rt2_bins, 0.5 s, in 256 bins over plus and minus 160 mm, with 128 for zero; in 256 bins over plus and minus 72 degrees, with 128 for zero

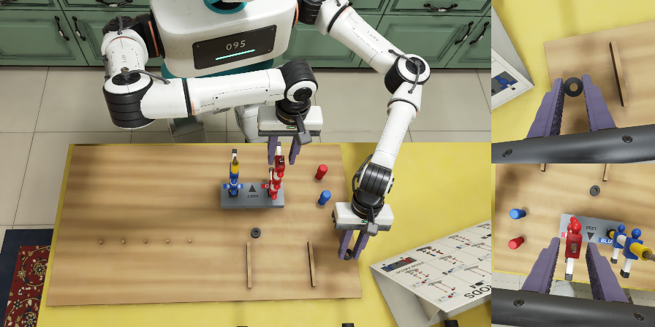R 410 32 257, 12 -3 -99, -30 -96 0, 38. L 647 150 92, 38 -14 -92, -34 -94 0, 27. Base. Camera 766 -221 1103, -39 18 -90, 32 95 5

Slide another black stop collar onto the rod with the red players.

0 138 112 171 131 140 119 147 111 119 200 128 128 128 255 128 128 128
